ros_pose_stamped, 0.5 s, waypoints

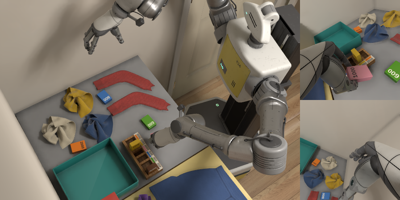R 677 -80 484, 0 0 -100, 100 0 0, 104, tips 9 -10 133, 25 112 135, 7 113 135, -11 113 131. L 539 181 110, -4 -25 -97, -100 -4 5, 23, tips 14 -22 134, 16 -74 135, 7 -49 68, -11 -47 60. Base. Camera 873 760 1504, -22 -47 -85, -94 34 6
right_pose: {position: {x: 0.6772, y: -0.0803, z: 0.4836}, orientation: {x: 0.707, y: 0.707, z: -0.001, w: 0.000}}
right_gripper: {position: 0.1037}
right_thumb: {thumb_x: 0.0088, thumb_y: -0.0100, thumb_z: 0.1331}
right_index: {index_x: 0.0249, index_y: 0.1122, index_z: 0.1349}
right_middle: {middle_x: 0.0065, middle_y: 0.1127, middle_z: 0.1353}
right_ring: {ring_x: -0.0114, ring_y: 0.1131, ring_z: 0.1313}
left_pose: {position: {x: 0.5392, y: 0.1812, z: 0.1098}, orientation: {x: 0.716, y: -0.686, z: 0.074, w: 0.104}}
left_gripper: {position: 0.0227}
left_thumb: {thumb_x: 0.0140, thumb_y: -0.0222, thumb_z: 0.1337}
left_index: {index_x: 0.0162, index_y: -0.0735, index_z: 0.1352}
left_middle: {middle_x: 0.0071, middle_y: -0.0488, middle_z: 0.0675}
left_ring: {ring_x: -0.0108, ring_y: -0.0468, ring_z: 0.0604}
base: {forward: 0.0000, left: 0.0000, turn_left: 0.000}

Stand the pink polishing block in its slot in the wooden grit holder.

right_pose: {position: {x: 0.6772, y: -0.0807, z: 0.4837}, orientation: {x: 0.707, y: 0.707, z: 0.000, w: 0.000}}
left_pose: {position: {x: 0.5828, y: 0.1756, z: 0.1308}, orientation: {x: 0.744, y: -0.650, z: -0.133, w: -0.082}}
left_gripper: {position: 0.0077}
left_thumb: {thumb_x: 0.0146, thumb_y: -0.0378, thumb_z: 0.1308}
left_index: {index_x: 0.0183, index_y: -0.0594, index_z: 0.1322}
left_middle: {middle_x: 0.0072, middle_y: -0.0480, middle_z: 0.0677}
left_ring: {ring_x: -0.0108, ring_y: -0.0469, ring_z: 0.0604}
base: {forward: -0.0001, left: 0.0000, turn_left: 0.000}
